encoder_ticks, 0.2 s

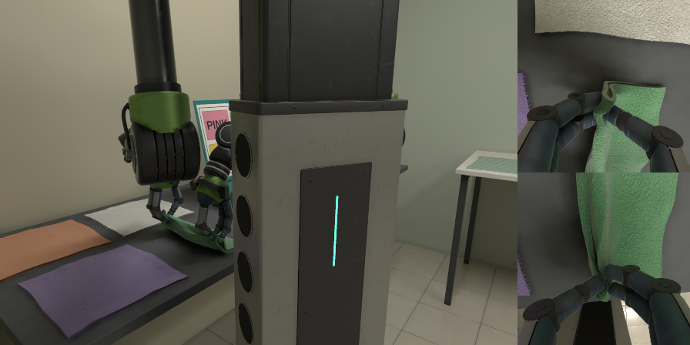R joints -60 -15 109 33 -73 119, 190 82 52, 1 -2 -100, 46 -89 2, 0, tips 0 -8 141, 12 9 144, -12 11 145. L joints 2 -19 112 36 -76 112, 365 171 51, -1 2 -100, 46 -89 -2, 0, tips 0 6 141, 12 -8 144, -12 -9 144. Torso joints 704. Base. Camera -583 299 399, 89 -38 -23, -40 -92 0
1362,1874,3284,2426,1218,3398,0,0,-8,141,12,9,144,-12,11,145,2072,1827,3320,2455,1181,3320,0,0,6,141,12,-8,144,-12,-9,144,704,0,0,2048

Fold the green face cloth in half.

1324,1894,3245,2420,1257,3420,0,0,13,130,12,-8,136,-12,-9,136,2119,1814,3307,2468,1175,3265,0,0,-13,130,12,9,136,-12,9,135,704,0,0,2048
